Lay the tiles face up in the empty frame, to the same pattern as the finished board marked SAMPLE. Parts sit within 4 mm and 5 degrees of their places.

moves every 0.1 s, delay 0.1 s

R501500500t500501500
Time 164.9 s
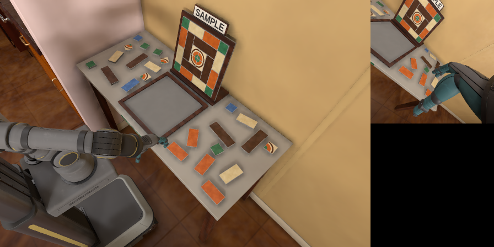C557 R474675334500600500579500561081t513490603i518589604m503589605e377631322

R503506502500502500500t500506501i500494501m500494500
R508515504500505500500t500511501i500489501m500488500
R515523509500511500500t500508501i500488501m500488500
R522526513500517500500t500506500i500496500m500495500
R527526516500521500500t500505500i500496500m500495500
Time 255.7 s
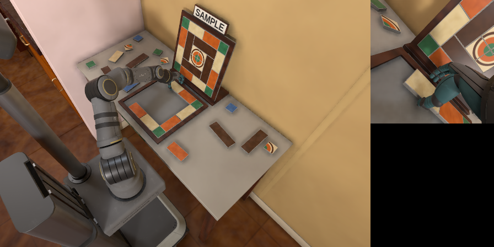C557 R489736464510599507574488567055t513503604i518571605m503570605e431656382

R502489493500501501500
R509482489500503501500
R522481479500510501500t500501500
R534484470501516502500
R542488462501521503500
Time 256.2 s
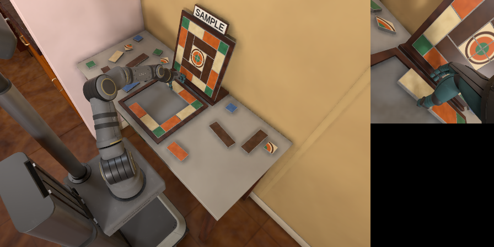C557 R493731459509599507578489562058t513504605i518575605m503574605e431652379

R547491459501524503500
R549494457501525503500
R550495457501525502500
R550496455500525502500
R550497456500524503500
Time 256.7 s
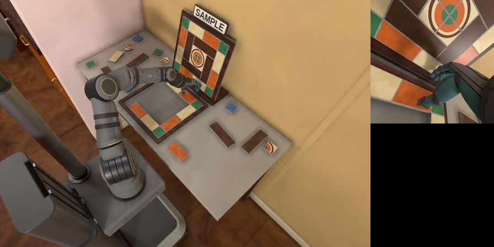C557 R512727443507600506594491533058t513504605i518575605m503574605e434651379

R549498456500524503500
R550498456500525503500
R550499456500525502500
R550499456500525502500
R550500456500524502500
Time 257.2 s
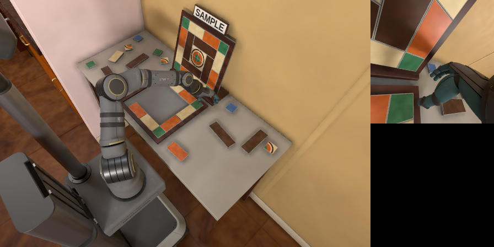C557 R535727423504600504600496494058t513504605i518575605m503574605e443653382

R550501456500524502500
R550501456500525502500
R550502455500525502500
R550502455500525502500
R550503455500524502500
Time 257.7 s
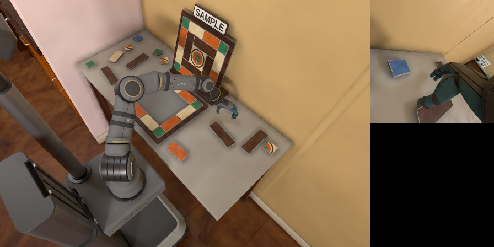C557 R555727405502600502592499460058t513504605i518575605m503574605e458660385

R550504455499524501500
R549505456499524501500
R547506458499523501500
R543507461499521501500
R535509468500516501500
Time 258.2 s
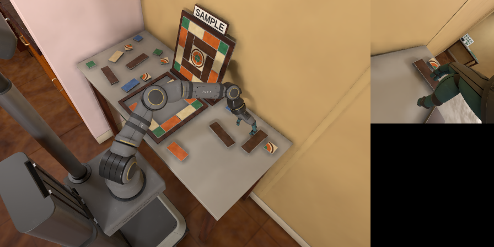C557 R573729389501600501575500434058t513504605i518575605m503574605e480671381

R526510476500510500500
R515508486
R507504493
hold
R501500499500500500500
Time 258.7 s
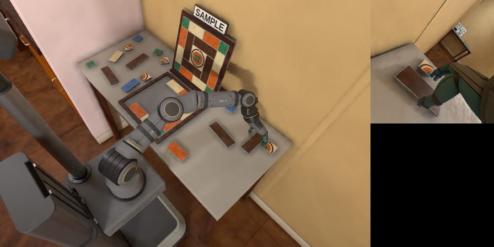C557 R582732382500600500567500426058t513504605i518575605m503574605e487676376

hold
hold
hold
R499505500
R499511501
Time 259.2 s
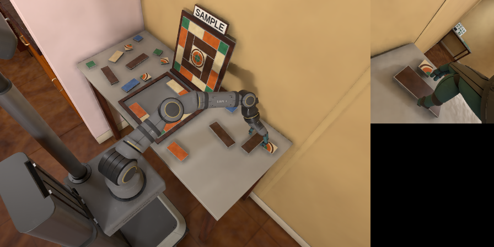C557 R582733381500600500567500426058t513504605i518575605m503574605e488676376

R499515501
R500514500
R500512499
R500509499i500497500m500497500
R500506500t500506499i500492500m500492500
